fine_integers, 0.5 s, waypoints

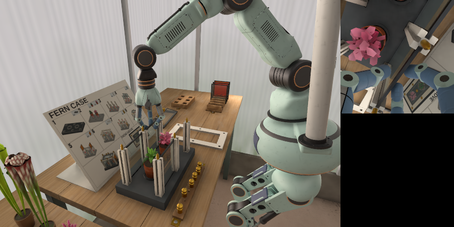R 433 308 157, -2 -1 -100, 100 0 -2, 22, tips 0 -19 146, 16 10 147, -16 9 147. Base. Camera 99 879 504, 37 -83 -42, -92 -40 -2
43343,30831,15654,-22180,-22113,397,2174,0,-1876,14650,1633,982,14668,-1628,938,14670,0,0,0

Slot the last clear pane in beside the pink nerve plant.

42224,24830,20947,-23605,-20582,328,2262,0,-1937,14678,1671,990,14681,-1653,940,14674,33,48,5
